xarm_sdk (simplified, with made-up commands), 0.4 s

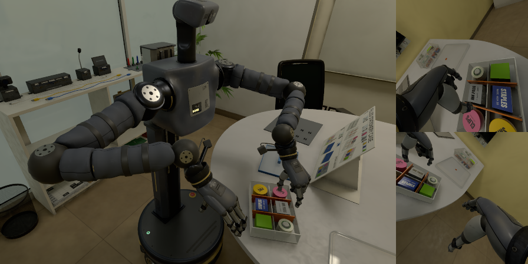R 440 -280 174, 0 0 -100, 97 26 0, 96, tips 15 -12 123, 21 106 124, 4 106 125, -13 107 122, -28 104 102. L 539 4 99, 0 0 -100, -91 41 0, 46, tips 15 -5 125, 15 -89 125, 6 -43 74, -10 -41 65, -22 -40 58. Base. Camera 653 -648 705, -55 66 -52, 76 65 2
right.set_servo_cartesian([440.2, -280.5, 174.5, 179.9, 0.0, 105.0])
right.set_gripper_position(850)
right.move_thumb(14.9, -12.0, 123.1)
right.move_index(21.1, 105.6, 124.2)
right.move_middle(3.9, 106.3, 125.3)
right.move_ring(-12.5, 106.7, 121.6)
right.move_little(-28.1, 104.4, 102.2)
left.set_servo_cartesian([538.8, 3.9, 98.9, 179.9, -0.3, -114.0])
left.set_gripper_position(404)
left.move_thumb(14.9, -5.4, 124.6)
left.move_index(14.6, -88.7, 125.4)
left.move_middle(6.4, -43.2, 73.9)
left.move_ring(-10.1, -41.0, 64.9)
left.move_little(-21.8, -39.6, 58.3)
base.move(0.0, 0.0, 0.0)

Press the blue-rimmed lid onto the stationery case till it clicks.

right.set_servo_cartesian([440.1, -280.6, 174.9, 179.9, 0.1, 105.0])
left.set_servo_cartesian([493.2, 97.1, 98.8, 179.6, -0.2, -130.0])
left.set_gripper_position(420)
left.move_thumb(15.1, -4.0, 124.5)
left.move_index(14.7, -89.5, 125.3)
left.move_middle(6.4, -44.0, 73.3)
left.move_ring(-10.1, -40.0, 65.9)
left.move_little(-21.3, -38.5, 59.8)
base.move(-0.1, 0.0, 0.0)
